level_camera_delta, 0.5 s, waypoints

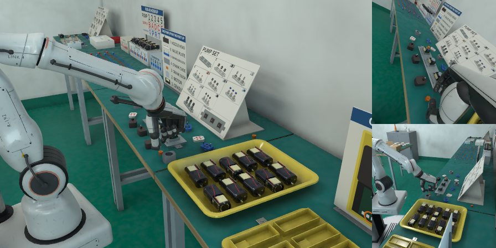R -96 552 1023, 0 100 0, 33 0 94, 9, tips 24 45 155, 25 89 157, 9 62 105, -14 57 94, -30 56 85. Base. Camera 585, -1 42 91, 100 2 0

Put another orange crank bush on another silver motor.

R496536501500500500501t500499500i500501500m500500500r500500500l501500500 B500500500
